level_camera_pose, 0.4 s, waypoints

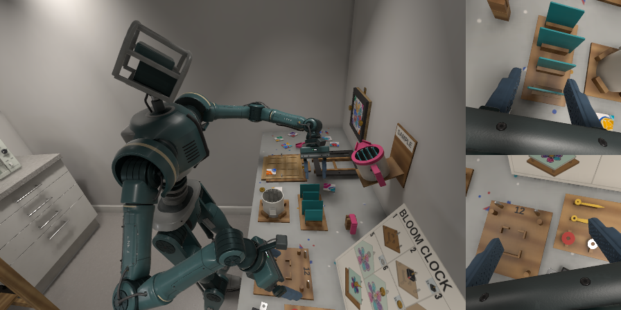R 41 590 344, 56 82 15, 25 0 -97, 110. L 244 618 756, -10 82 -56, -98 0 17, 56. Base. Camera 751, -9 52 85, 99 16 0
R510648336556582515525500403110 L561654439490582444402500517056 B500500500

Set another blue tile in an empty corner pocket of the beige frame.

R510647336556582515525500403110 L561654439490582443402500517056 B525476500
